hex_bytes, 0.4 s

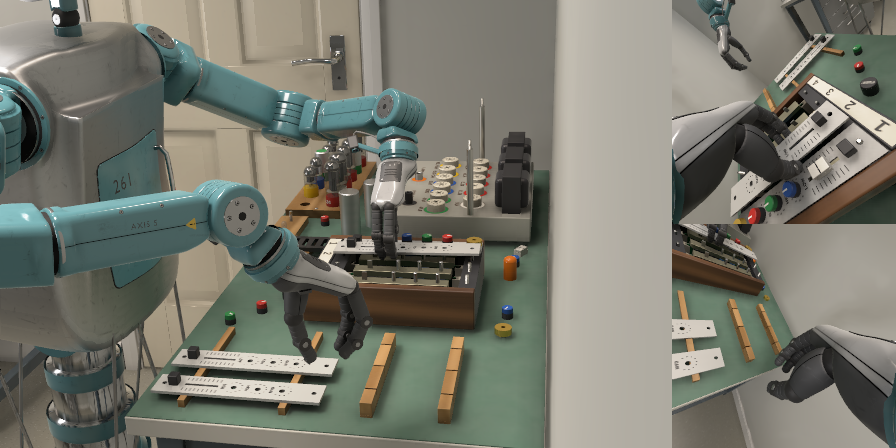R -41 510 928, 0 100 0, 93 0 37, 25, tips 15 27 125, 24 67 125, 6 66 125. L 57 557 1346, 5 100 -2, 22 1 98, 37, tips 15 -21 124, 24 -73 125, 6 -74 125. Base. Camera 643, -2 36 93, 100 6 0

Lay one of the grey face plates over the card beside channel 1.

800800800800800800BD680080080080080080080080080080480181E80180080EC51800800800800800800800800800800800800
